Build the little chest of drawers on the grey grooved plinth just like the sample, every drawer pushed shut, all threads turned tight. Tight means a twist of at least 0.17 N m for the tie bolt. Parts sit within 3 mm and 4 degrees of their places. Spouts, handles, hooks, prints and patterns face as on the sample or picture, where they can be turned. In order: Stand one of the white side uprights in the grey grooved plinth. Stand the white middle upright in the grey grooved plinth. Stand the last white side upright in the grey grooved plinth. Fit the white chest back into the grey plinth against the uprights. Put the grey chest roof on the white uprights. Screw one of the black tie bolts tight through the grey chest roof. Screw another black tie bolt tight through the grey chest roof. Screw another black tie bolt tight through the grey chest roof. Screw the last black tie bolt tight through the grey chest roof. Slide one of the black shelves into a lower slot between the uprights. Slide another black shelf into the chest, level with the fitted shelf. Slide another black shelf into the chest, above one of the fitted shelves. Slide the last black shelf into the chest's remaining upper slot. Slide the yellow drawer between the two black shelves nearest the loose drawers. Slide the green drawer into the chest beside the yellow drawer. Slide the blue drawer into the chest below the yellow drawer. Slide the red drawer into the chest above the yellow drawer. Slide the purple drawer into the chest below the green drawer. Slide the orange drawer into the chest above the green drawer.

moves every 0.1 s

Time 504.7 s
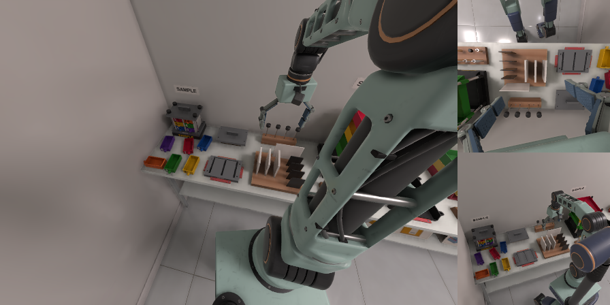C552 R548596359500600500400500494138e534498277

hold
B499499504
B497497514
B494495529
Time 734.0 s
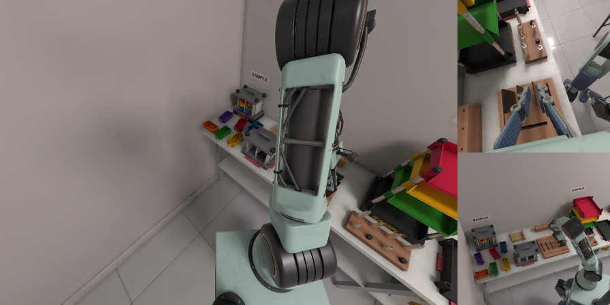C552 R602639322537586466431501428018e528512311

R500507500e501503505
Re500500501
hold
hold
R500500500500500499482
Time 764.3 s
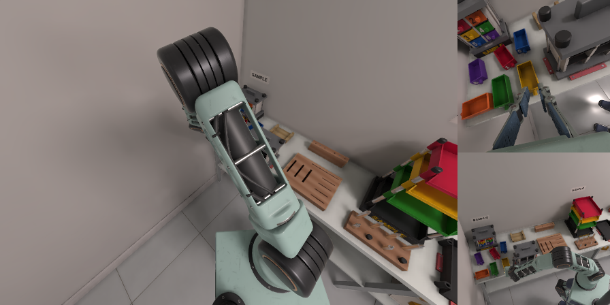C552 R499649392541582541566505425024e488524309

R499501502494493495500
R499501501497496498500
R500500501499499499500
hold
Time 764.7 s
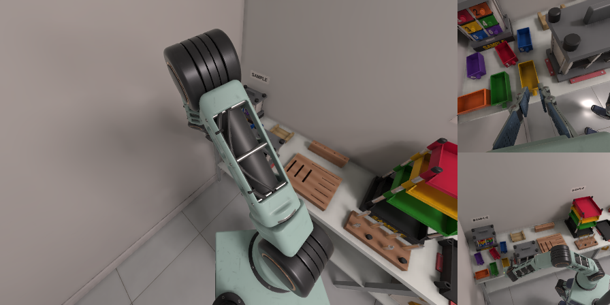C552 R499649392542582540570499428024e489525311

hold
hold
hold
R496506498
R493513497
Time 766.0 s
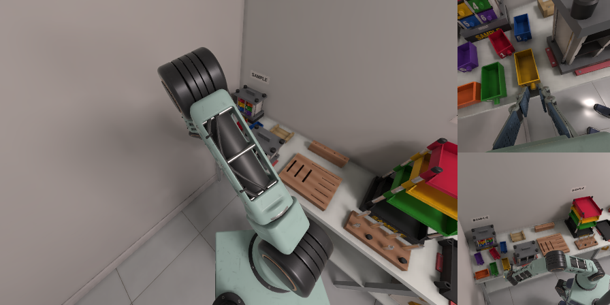C552 R497660391541582540570500429024e484531314

R500500500499500500476
hold
hold
hold
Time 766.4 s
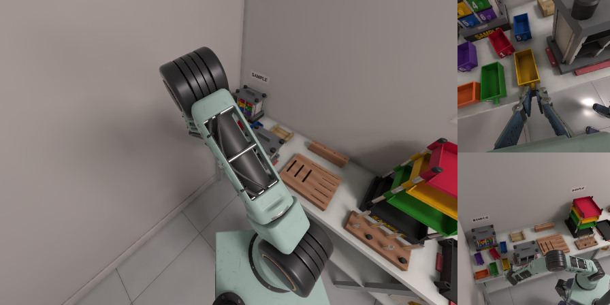C552 R497660391541583539570499429012e484531314

hold
hold
R500499500
R500494500
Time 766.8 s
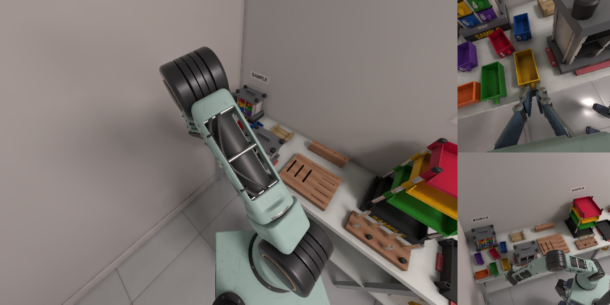C552 R497660391541583539570499429011e485531314

R500488496
R497486484
R493487472
R490486462
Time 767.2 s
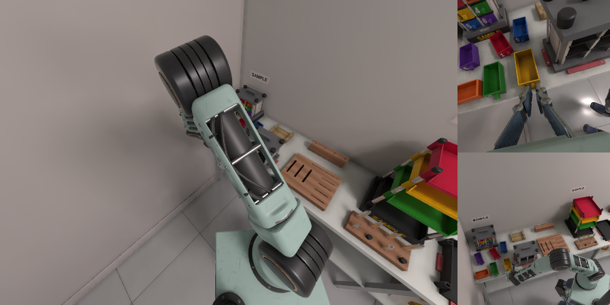C552 R496654385540583539570500429011e486525309

R490485455500500499500e496480466
R494486452
R501488452500500499500
R513492455
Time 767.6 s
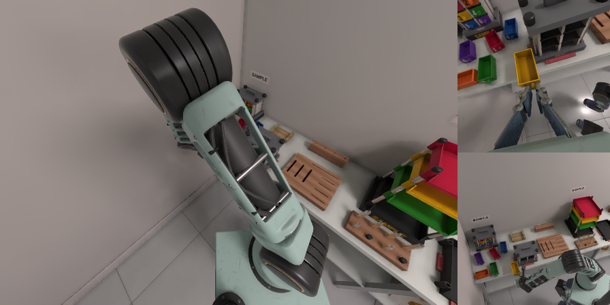C552 R493648365541582540571500429011e486516294

R521495458500500500500
R525497467
R524499477
R519501490499500499500
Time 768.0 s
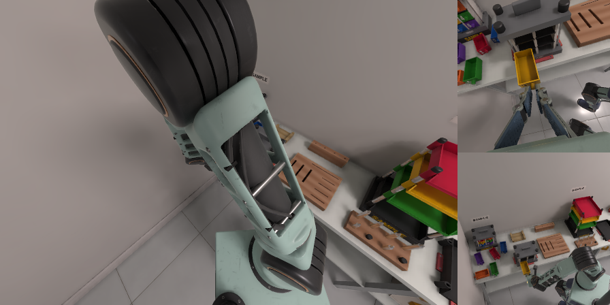C552 R503646351540582541571500430011e490510286

R513501499
R507500501
hold
R500500500
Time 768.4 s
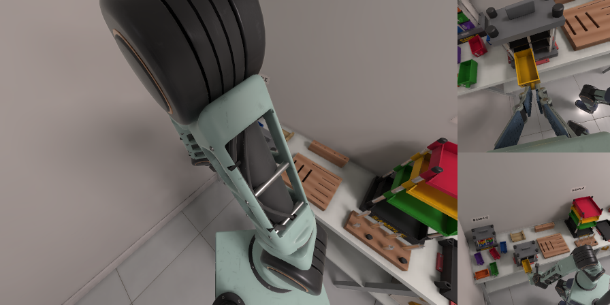C552 R507646350541582540571499430011e491510286

hold
hold
hold
R501500504501499499500
R504500508501498499500
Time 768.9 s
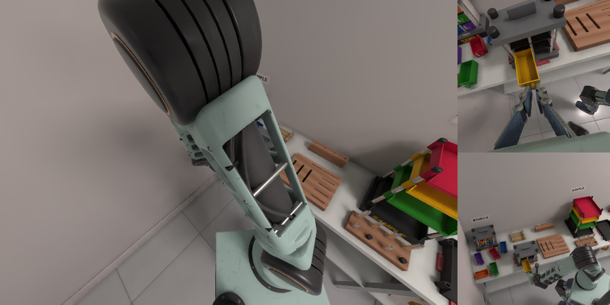C552 R507647351541581541572499430011e491510286

R506501509501498499500
R507500509
R509500510
R512500512
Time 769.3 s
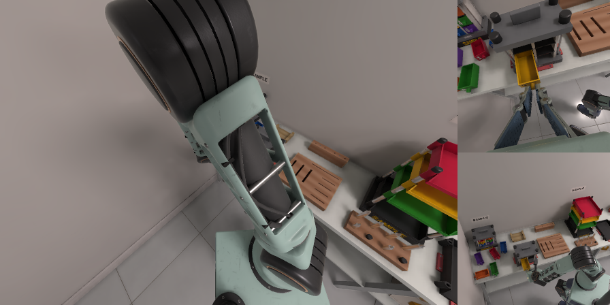C552 R511647356541581542573499431011e490511288

R517500517
R522499522
R523500524
R523500523
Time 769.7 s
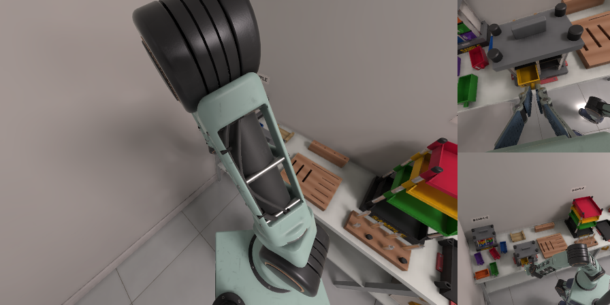C552 R520647365541581542573499431011e492512293

R518500518
R513499513
R508499509
R506499507
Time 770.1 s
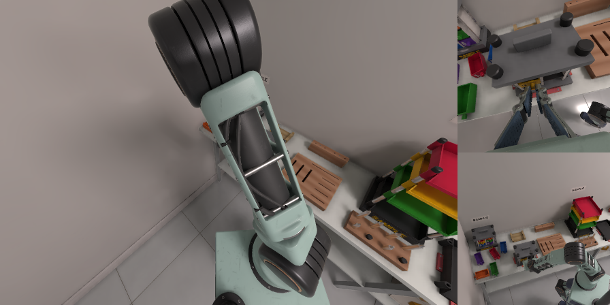C552 R525647370541581542573499431011e493513297

R504500504
hold
hold
R502500502500500499513
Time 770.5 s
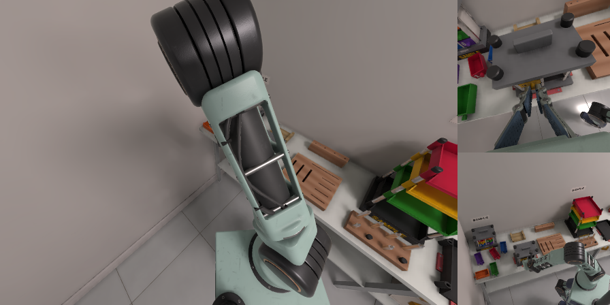C552 R525647371540581542573499431011e494514298

hold
hold
hold
hold
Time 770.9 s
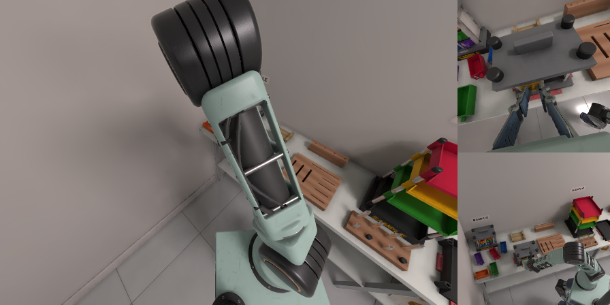C552 R526647371541581542573499431024e494514298

hold
R494498494
R489496489
R485495487
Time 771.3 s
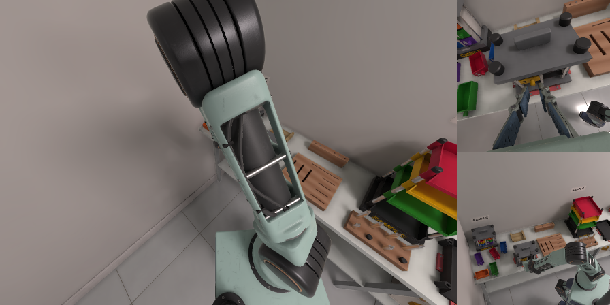C552 R522646368541581542573499431024e494513296

R483496492499500501500
R477498507496500501500
R472500523494501502500
R467502533492501502500
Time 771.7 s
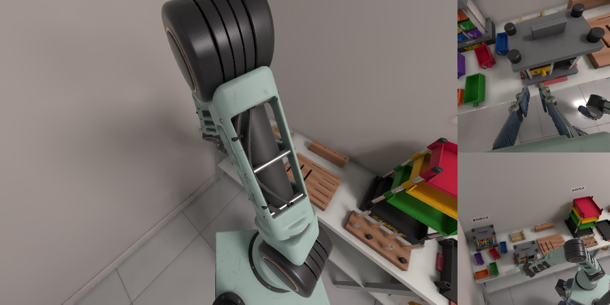C552 R512645373540584537572496431024e496513298

R463502537492501502500
R461503539493500503500
R462504539493500503500
R464504539493500503500
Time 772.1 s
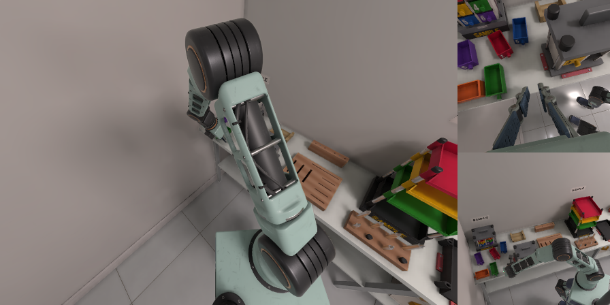C552 R495647390537589526572490431024e497521313

R464504539494500503500
R466503537494500503500
R469502532495500503500
R478502524496500502500
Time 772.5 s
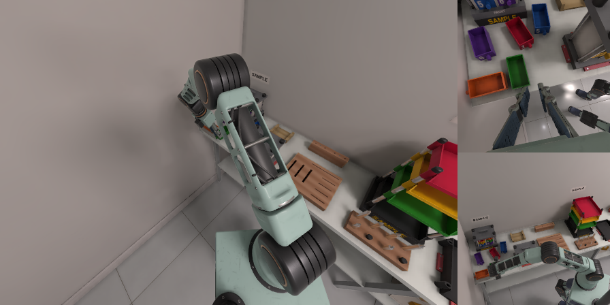C552 R481648404534592517572486432024e495536326

R486501515498500501500
R494501507500500501500
R498500502
hold
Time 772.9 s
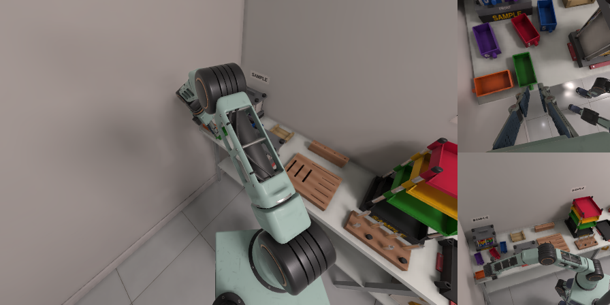C552 R479649407534593516571486432024e494541329

hold
R500499500500500500500
hold
hold
hold
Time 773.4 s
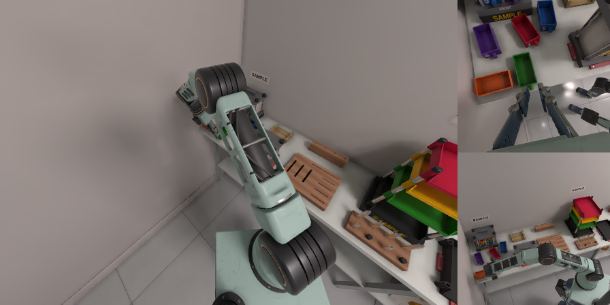C552 R479648407533593516571486432024e494541329

R498507500
R495514500
R496519500499500501500
R498520501
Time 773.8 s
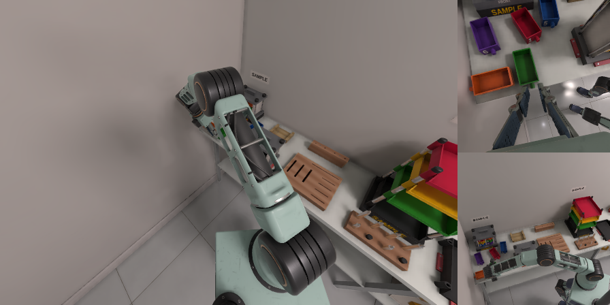C552 R478653407533593515572486432024e493544330

R501517502
R501512502
R501505502
R501502501
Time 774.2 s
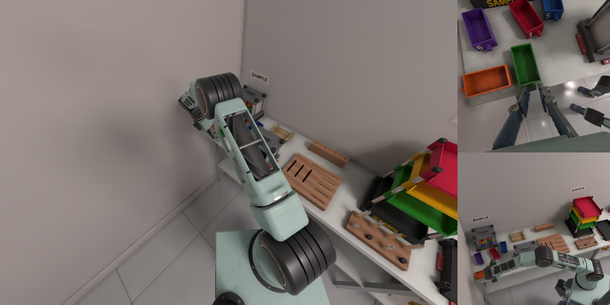C552 R478659407533593515571486432024e493547332

hold
hold
R500500500500500500476
hold
hold
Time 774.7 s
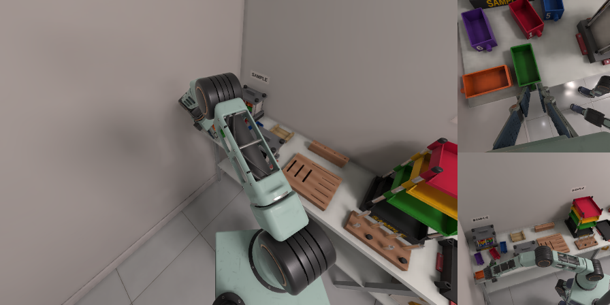C552 R478659407533593515572486432018e493547332

hold
hold
hold
R500499499
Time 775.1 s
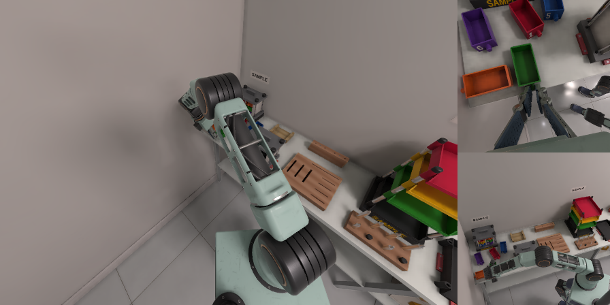C552 R478659408533593515572486432011e493547332

R500494499
R501488496
R504487485
R507488473
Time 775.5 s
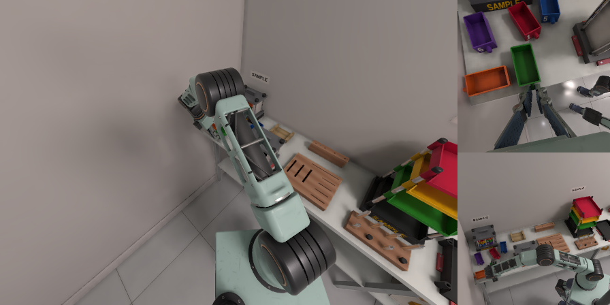C552 R479655404532593515572486432011e494543330

R510489462
R511490454
R513492450e502466470
R514494450500501499500
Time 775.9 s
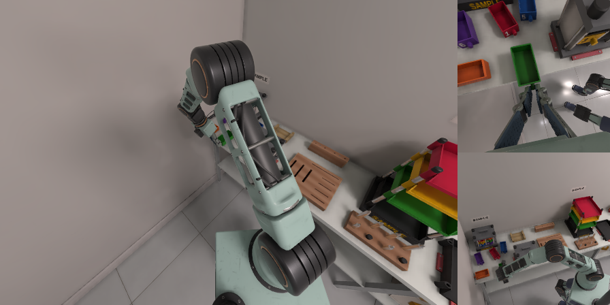C552 R484651386532593516572487432011e496527319

R514495451
R516495451
R518496452
R521497453
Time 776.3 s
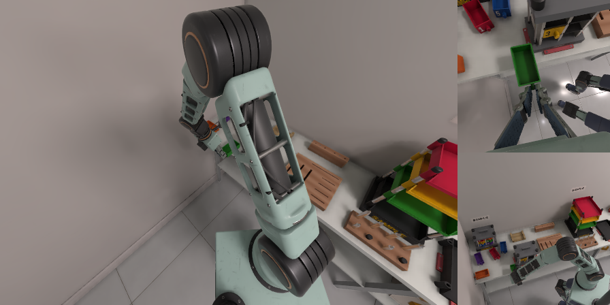C552 R491649365533593516571487431011e498516306

R524496455
R528496457
R532496461
R535496467
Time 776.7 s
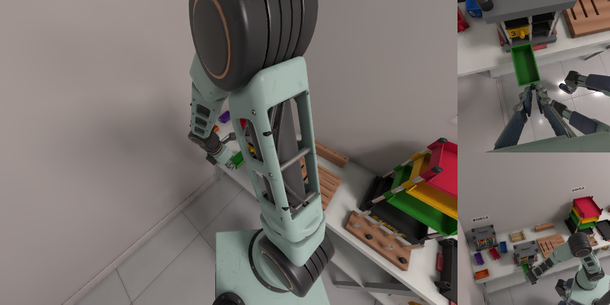C552 R503647346533593516572487431011e505508295

R535496476
R531497486
R523498496
R515499502
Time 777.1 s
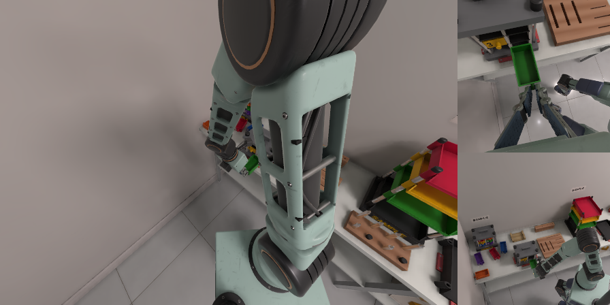C552 R516646339533593516571486431011e511504290

R506500503
R501500502
R500500501
hold
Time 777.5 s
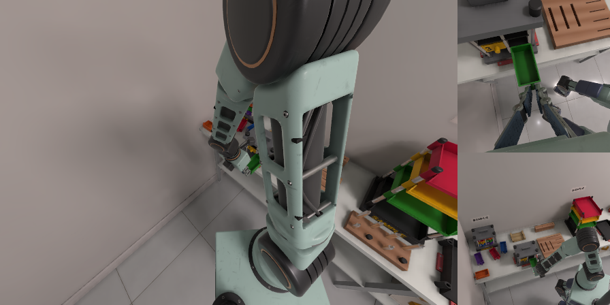C552 R517646340533593515571486431011e512504290

hold
hold
R502499504501499501500
R505498508502499502500
R507498509
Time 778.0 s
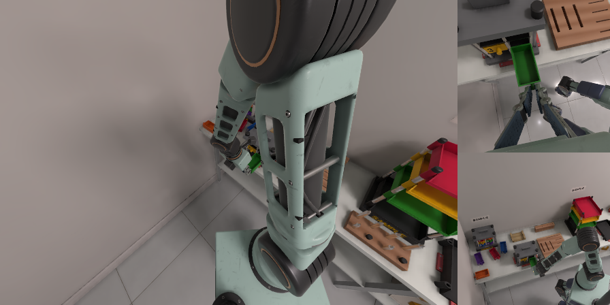C552 R518645342532593517572488432011e513503290

R508499508501499501500
R509500509
R511500511
R516500517
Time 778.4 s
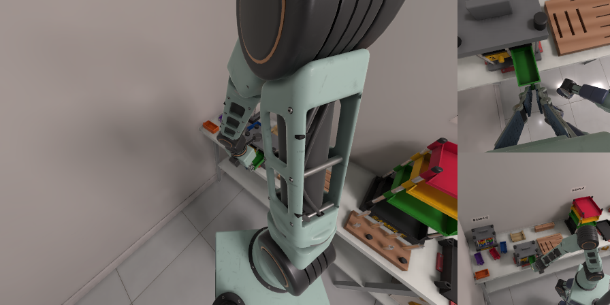C552 R522645346530594518573489432011e514504292

R521500522
R525500525
R525500524
R519500519
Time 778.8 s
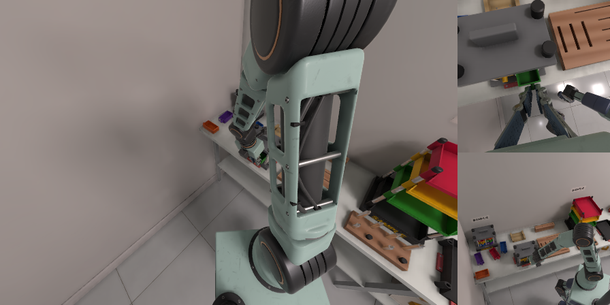C552 R532646356530594518573489432011e518505297

R514500514
R510500510
R508499507500501499500
R504499504
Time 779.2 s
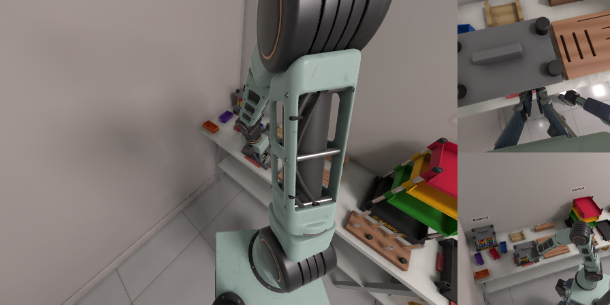C552 R536646361530594518573489432011e519507300

R502500501
hold
hold
R502500501500500500513
hold
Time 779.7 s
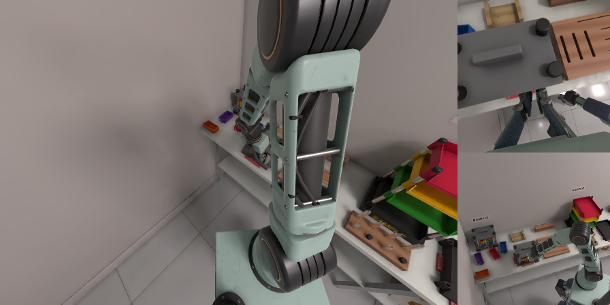C552 R537646361530594517573489432013e520507301

hold
hold
hold
hold
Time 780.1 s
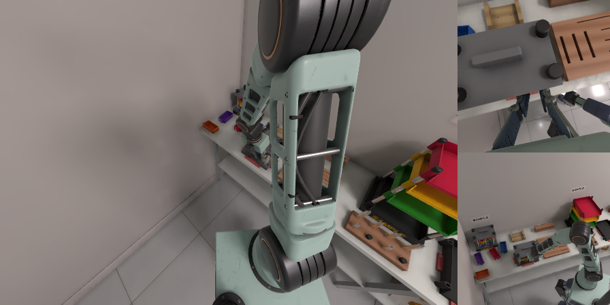C552 R537646361531594517573489432024e519507301

R494498494
R489496489
R485495487
R481497491
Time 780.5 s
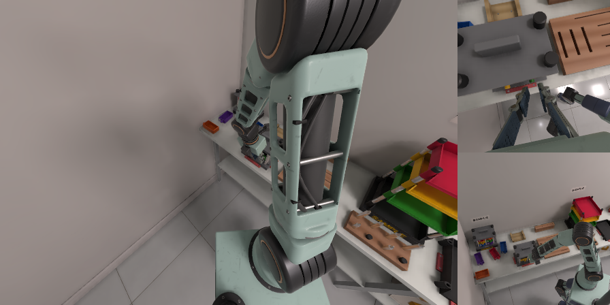C552 R532644357531594517572489432024e518505297

R474502503
R468507518
R464509529501500500500e477516522
R463509535502501499500e475519523
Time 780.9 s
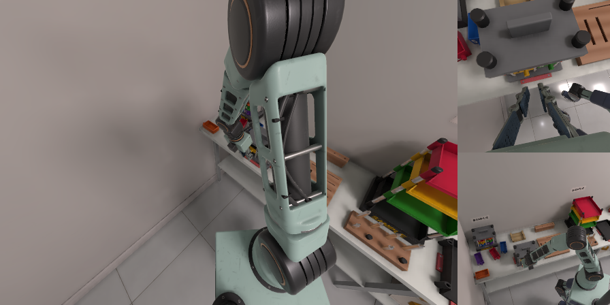C552 R518647365531593518572489432024e512509302

R466508540504501499500e477521524
R471507545505502499500e479523523
R480505548506502498500
R489503551507502497500
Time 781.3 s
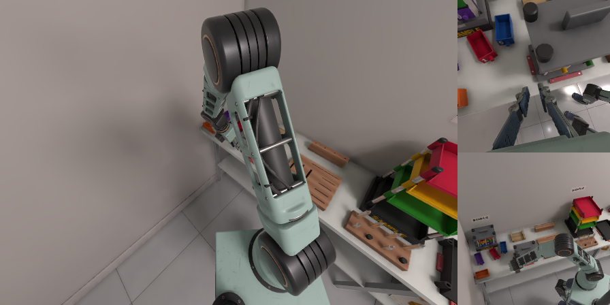C552 R507650385535591523570491429024e503519313

R503500553508503497500
R514498552509503497500
R525497547509503497500
R532496543508503497500
